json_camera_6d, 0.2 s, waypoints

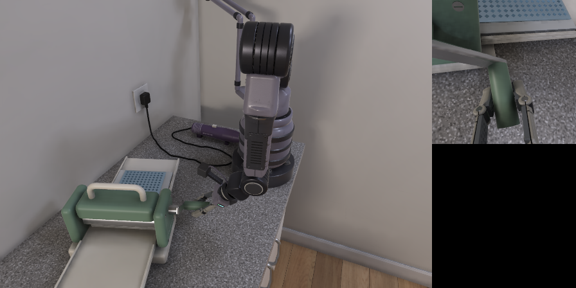R -45 162 774, -65 44 61, 6 -78 62, 22. Camera 617, 0 -84 -54
{"arm": {"position": [-0.045, 0.162, 0.774], "rotation": [-0.754, -0.442, -0.486, 0.057, -0.781, 0.622], "gripper": 0.022}}

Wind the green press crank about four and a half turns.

{"arm": {"position": [-0.047, 0.195, 0.768], "rotation": [-0.757, -0.438, -0.484, 0.058, -0.784, 0.618], "gripper": 0.018}}
